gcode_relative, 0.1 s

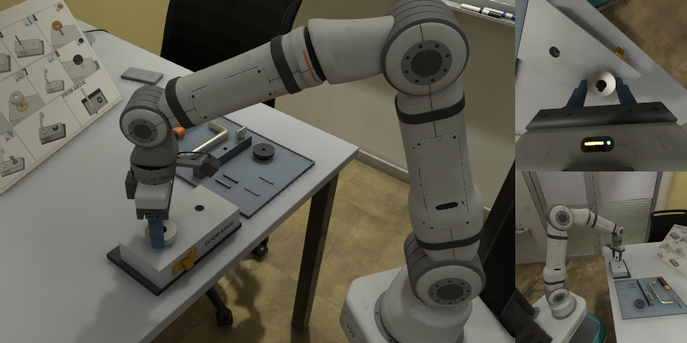R 497 -195 77, 0 0 -100, 30 95 0, 52. Base. Camera 567 418 691, -28 -73 -62, -95 32 5

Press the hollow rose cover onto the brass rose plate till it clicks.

G91 G1 X1.1 Y0.0 Z-0.1 A0.0 B0.0 C0.0 S42.3
